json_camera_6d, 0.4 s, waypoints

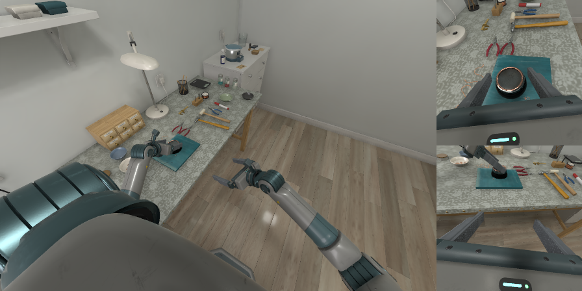R 36 113 757, -58 -6 81, 71 -53 47, 128. L -265 -13 903, 20 -17 96, 97 19 -17, 92. Camera 733, 0 -66 -76
{"right": {"position": [0.036, 0.113, 0.757], "rotation": [-0.401, -0.845, -0.355, 0.708, -0.532, 0.466], "gripper": 0.128}, "left": {"position": [-0.265, -0.013, 0.903], "rotation": [0.158, -0.966, -0.204, 0.966, 0.194, -0.171], "gripper": 0.092}}

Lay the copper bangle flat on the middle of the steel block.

{"right": {"position": [0.036, 0.113, 0.757], "rotation": [-0.401, -0.845, -0.355, 0.708, -0.531, 0.466], "gripper": 0.128}, "left": {"position": [-0.275, -0.019, 0.843], "rotation": [0.158, -0.966, -0.204, 0.966, 0.194, -0.172], "gripper": 0.099}}
